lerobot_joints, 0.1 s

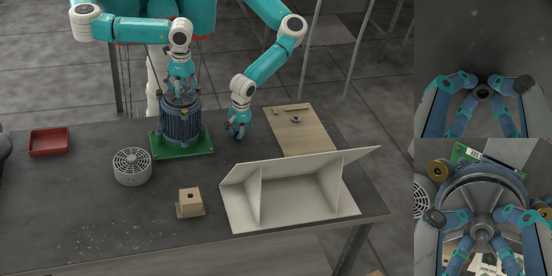R joints 91 18 -72 76 90 -91 6, 461 19 237, 0 -1 -100, 37 93 0, 35, tips 0 -24 123, 25 0 123, 0 24 123, -24 0 123. L joints 57 46 -76 91 -110 72 -31, 452 230 12, 0 0 -100, 2 -100 0, 19, tips 0 17 123, 17 0 123, 0 -16 123, -15 0 123. Torso joints 465. Base. Camera 1606 -150 1118, -71 16 -69, 19 98 4
{"right_j1.pos": 91.3, "right_j2.pos": 18.2, "right_j3.pos": -71.7, "right_j4.pos": 75.6, "right_j5.pos": 89.9, "right_j6.pos": -91.4, "right_j7.pos": 6.5, "right_grip.pos": 28, "right_thumb_x.pos": 0.0, "right_thumb_y.pos": -24.2, "right_thumb_z.pos": 123.3, "right_index_x.pos": 24.7, "right_index_y.pos": 0.0, "right_index_z.pos": 123.3, "right_middle_x.pos": 0.0, "right_middle_y.pos": 24.1, "right_middle_z.pos": 123.1, "right_ring_x.pos": -24.4, "right_ring_y.pos": 0.0, "right_ring_z.pos": 123.4, "left_j1.pos": 57.1, "left_j2.pos": 46.5, "left_j3.pos": -75.6, "left_j4.pos": 91.4, "left_j5.pos": -110.1, "left_j6.pos": 72.4, "left_j7.pos": -31.4, "left_grip.pos": 15, "left_thumb_x.pos": 0.0, "left_thumb_y.pos": 16.7, "left_thumb_z.pos": 123.1, "left_index_x.pos": 17.1, "left_index_y.pos": 0.0, "left_index_z.pos": 123.1, "left_middle_x.pos": 0.0, "left_middle_y.pos": -15.8, "left_middle_z.pos": 123.0, "left_ring_x.pos": -15.4, "left_ring_y.pos": 0.0, "left_ring_z.pos": 123.1, "t1.pos": 464.8, "forward.pos": 0.0, "left.pos": 0.0, "turn_left.pos": 0.0}

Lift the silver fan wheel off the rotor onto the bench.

{"right_j1.pos": 91.4, "right_j2.pos": 18.2, "right_j3.pos": -71.7, "right_j4.pos": 75.4, "right_j5.pos": 89.9, "right_j6.pos": -91.5, "right_j7.pos": 6.4, "right_grip.pos": 21, "right_thumb_x.pos": 0.0, "right_thumb_y.pos": -19.2, "right_thumb_z.pos": 123.3, "right_index_x.pos": 19.6, "right_index_y.pos": 0.0, "right_index_z.pos": 123.3, "right_middle_x.pos": 0.0, "right_middle_y.pos": 19.2, "right_middle_z.pos": 123.1, "right_ring_x.pos": -18.4, "right_ring_y.pos": 0.0, "right_ring_z.pos": 123.4, "left_j1.pos": 57.0, "left_j2.pos": 46.4, "left_j3.pos": -75.7, "left_j4.pos": 91.1, "left_j5.pos": -110.1, "left_j6.pos": 72.2, "left_j7.pos": -31.6, "left_grip.pos": 16, "left_thumb_x.pos": 0.0, "left_thumb_y.pos": 18.3, "left_thumb_z.pos": 123.1, "left_index_x.pos": 18.6, "left_index_y.pos": 0.0, "left_index_z.pos": 123.1, "left_middle_x.pos": 0.0, "left_middle_y.pos": -17.3, "left_middle_z.pos": 123.1, "left_ring_x.pos": -17.0, "left_ring_y.pos": 0.0, "left_ring_z.pos": 123.1, "t1.pos": 464.6, "forward.pos": 0.0, "left.pos": 0.0, "turn_left.pos": 0.0}
